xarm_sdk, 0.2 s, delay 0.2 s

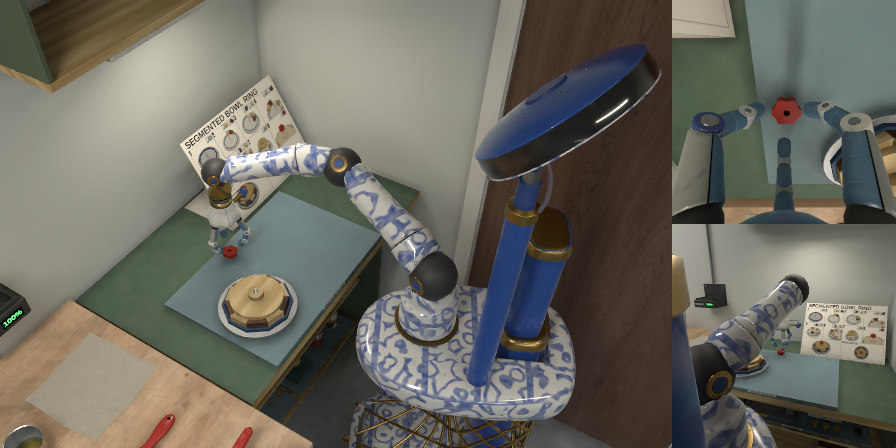R 616 -208 69, 0 0 -100, -57 82 0, 51, tips 0 -33 147, 29 17 147, -29 17 147. Base. Camera 161 1000 1380, 9 -70 -70, -99 -12 -1
arm.set_servo_cartesian([615.6, -208.2, 68.7, 180.0, -0.1, -145.0])
arm.set_gripper_position(307)
arm.move_thumb(0.0, -33.4, 146.6)
arm.move_index(29.3, 17.2, 147.1)
arm.move_middle(-28.9, 16.9, 146.6)
base.move(0.0, 0.0, 0.0)

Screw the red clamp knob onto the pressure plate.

arm.set_servo_cartesian([615.3, -205.1, 53.2, 180.0, -0.1, -145.0])
arm.set_gripper_position(265)
arm.move_thumb(0.0, -32.3, 146.6)
arm.move_index(27.0, 15.9, 147.0)
arm.move_middle(-27.9, 15.8, 146.6)
base.move(0.1, -0.1, 0.0)
